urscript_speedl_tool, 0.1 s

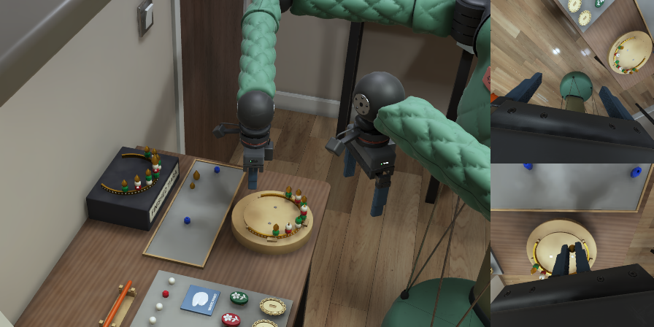R 46 1044 1264, 0 100 0, 3 0 100, 13. L 246 827 984, 0 100 0, -31 0 95, 110. Base. Camera 1948, 2 62 79, 100 -3 0

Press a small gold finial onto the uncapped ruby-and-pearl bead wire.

speedl(in_tool([-0.141, -0.188, -0.019, -0.01, 0.00, -0.29]), a=5) # right
rq_move(254) # right
speedl(in_tool([0.000, 0.000, 0.000, 0.00, 0.00, 0.00]), a=5) # left
rq_move(0) # left
set_base([0.000, 0.000, 0.00])
